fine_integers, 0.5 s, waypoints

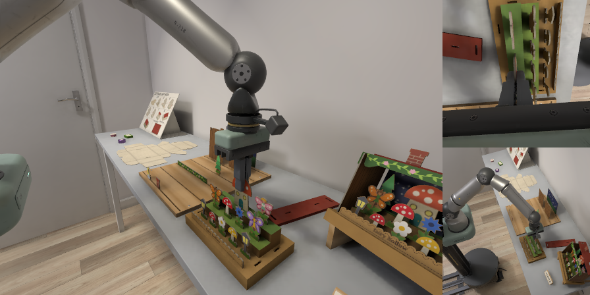R 525 -298 106, 0 0 -100, -100 0 0, 2. Base. Camera 251 -586 315, 58 76 -30, 80 -61 -1
52477,-29838,10608,22155,-22247,-34,155,0,0,0

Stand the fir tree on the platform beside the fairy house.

52479,-29833,11304,22159,-22248,-27,1255,-16,0,0
